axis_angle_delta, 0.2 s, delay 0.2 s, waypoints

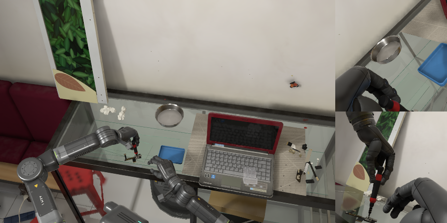R 500 56 51, 39 72 -57, 62 26 74, 20, tips 15 29 125, 24 64 126, 6 64 125, -10 40 66, -21 39 60. L 560 153 110, 6 -10 -99, -94 33 -9, 7, tips 15 -35 124, 24 -59 126, 5 -55 125, -10 -43 56, -22 -42 51. Camera -336 -265 1422, 64 18 -75, 21 -98 -5

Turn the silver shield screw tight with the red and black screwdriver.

right position: 0.1 0.0 0.0; gripper: 2.0; thumb: 0.0 0.0 0.0; index: 0.0 -0.1 -0.1; middle: 0.1 0.0 0.0; ring: 0.0 0.0 0.1; little: 0.0 0.0 -0.1
left position: 0.2 0.1 -0.3; rotation: 0.00 0.00 -1.00 20.8; gripper: 0.0; thumb: 0.5 -2.0 -0.7; index: -0.3 1.8 -0.7; middle: 0.1 0.1 0.0; little: 0.0 0.0 0.0
